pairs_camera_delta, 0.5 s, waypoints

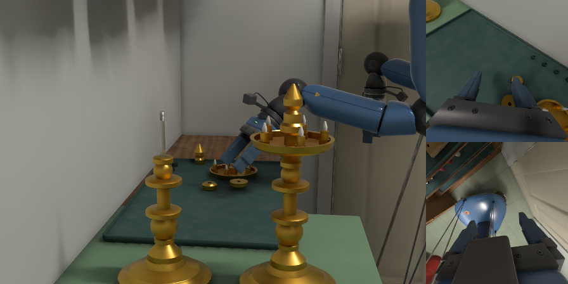R 495 -19 1834, 0 98 22, 49 -19 85, 94. L 48 48 1408, -66 74 -10, -36 -20 91, 66. Base. Camera 1230, 0 -98 -22

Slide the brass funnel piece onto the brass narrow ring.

R: position x=+0 y=+0 z=+0 | L: position x=+15 y=+11 z=+61 rotation rx=+0.3 ry=+4.7 rz=+1.0 | base forward=+0 left=+0 turn_left=+0.0
